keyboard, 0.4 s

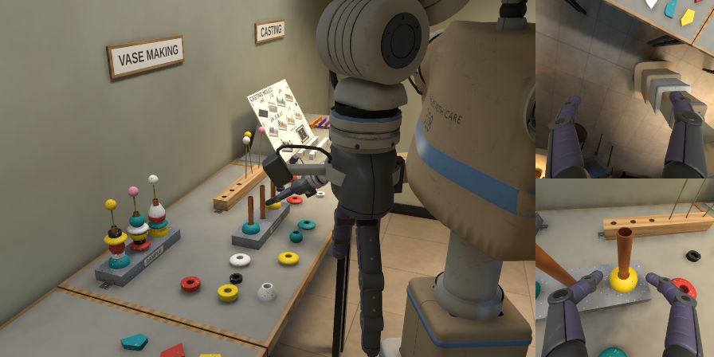R 24 576 1266, -68 57 45, 55 1 83, 63, tips 0 -40 146, 0 39 146. L 82 269 380, 0 100 0, -3 0 100, 126, tips 0 75 146, 0 -74 147. Base. Camera 640, 0 38 93, 100 1 0

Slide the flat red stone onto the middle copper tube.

R> d43 r35 w27 e2 L> s1
